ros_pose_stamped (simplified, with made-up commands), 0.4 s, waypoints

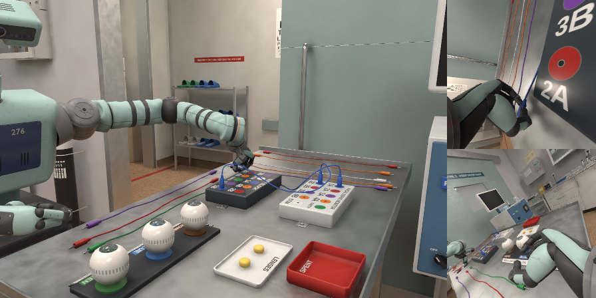R 493 -84 970, -21 95 -21, 98 21 -5, 10, tips 15 23 91, 15 55 91, 5 37 62. L 456 581 869, -42 12 -90, -26 -97 0, 1, tips 15 -30 89, 15 -50 91, 5 -37 55. Base. Camera 1029 -399 1194, -53 82 -21, 84 54 0
right_pose: {position: {x: 0.4927, y: -0.0836, z: 0.9696}, orientation: {x: -0.501, y: -0.594, z: -0.381, w: 0.501}}
right_gripper: {position: 0.0104}
right_thumb: {thumb_x: 0.0145, thumb_y: 0.0230, thumb_z: 0.0906}
right_index: {index_x: 0.0149, index_y: 0.0553, index_z: 0.0911}
right_middle: {middle_x: 0.0052, middle_y: 0.0367, middle_z: 0.0621}
left_pose: {position: {x: 0.4563, y: 0.5812, z: 0.8688}, orientation: {x: -0.966, y: 0.128, z: 0.222, w: 0.031}}
left_gripper: {position: 0.0007}
left_thumb: {thumb_x: 0.0147, thumb_y: -0.0303, thumb_z: 0.0893}
left_index: {index_x: 0.0152, index_y: -0.0502, index_z: 0.0907}
left_middle: {middle_x: 0.0055, middle_y: -0.0370, middle_z: 0.0545}
base: {forward: 0.0000, left: 0.0000, turn_left: 0.000}

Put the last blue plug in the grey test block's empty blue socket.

right_pose: {position: {x: 0.4919, y: -0.0838, z: 0.9701}, orientation: {x: -0.501, y: -0.594, z: -0.381, w: 0.501}}
right_gripper: {position: 0.0106}
right_thumb: {thumb_x: 0.0146, thumb_y: 0.0227, thumb_z: 0.0906}
right_index: {index_x: 0.0149, index_y: 0.0553, index_z: 0.0910}
right_middle: {middle_x: 0.0052, middle_y: 0.0368, middle_z: 0.0614}
left_pose: {position: {x: 0.4691, y: 0.5680, z: 0.9278}, orientation: {x: -0.977, y: 0.184, z: 0.109, w: 0.022}}
left_gripper: {position: 0.0000}
left_thumb: {thumb_x: 0.0158, thumb_y: -0.0383, thumb_z: 0.0859}
left_index: {index_x: 0.0163, index_y: -0.0422, index_z: 0.0877}
left_middle: {middle_x: 0.0055, middle_y: -0.0375, middle_z: 0.0525}
base: {forward: 0.0000, left: 0.0001, turn_left: 0.000}
